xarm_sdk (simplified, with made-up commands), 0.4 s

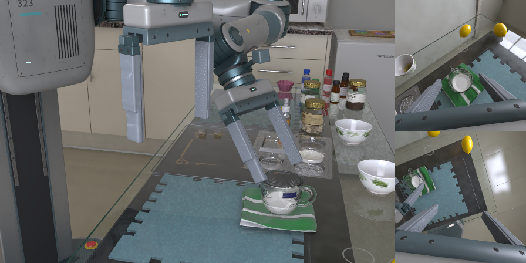R 654 -135 984, 0 0 -100, 0 -100 0, 128. L 698 108 842, 58 -4 -82, -6 -100 0, 109. Camera 1082 -575 1189, -61 71 -34, 76 65 1
right.set_servo_cartesian([654.2, -135.1, 984.2, 179.9, 0.1, 0.0])
right.set_gripper_position(850)
left.set_servo_cartesian([698.2, 107.9, 841.7, 179.7, -35.3, -3.0])
left.set_gripper_position(721)

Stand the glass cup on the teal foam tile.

right.set_servo_cartesian([653.8, -134.8, 984.7, 179.9, 0.1, 0.0])
left.set_servo_cartesian([681.1, 109.0, 895.1, 179.8, -35.2, -3.0])
